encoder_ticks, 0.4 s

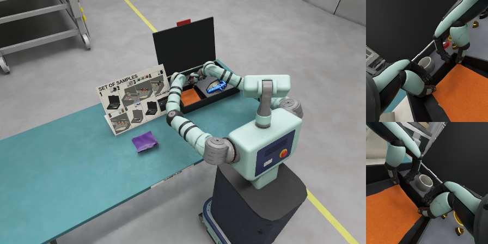R joints 78 25 -36 59 67 -76 52, 718 -52 69, 1 21 -98, 98 19 5, 14, tips 12 26 105, 18 52 106, 3 53 105. L joints 87 28 -53 54 80 -66 49, 721 31 72, 0 -20 -98, -97 26 -5, 14, tips 13 -26 104, 18 -53 105, 3 -53 105. Torso joints 185. Base. Camera -375 691 1180, 57 -35 -75, -53 -85 0
2940,2330,1643,2722,2815,1180,2640,14,12,26,105,18,52,106,3,53,105,3035,2363,1443,2660,2955,1300,2600,14,13,-26,104,18,-53,105,3,-53,105,185,0,0,2048

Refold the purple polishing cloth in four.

2927,2367,1653,2846,2846,1084,2734,18,12,24,105,18,55,106,3,55,105,3032,2422,1445,2799,2965,1228,2706,19,13,-24,104,18,-55,105,3,-55,105,185,0,0,2048
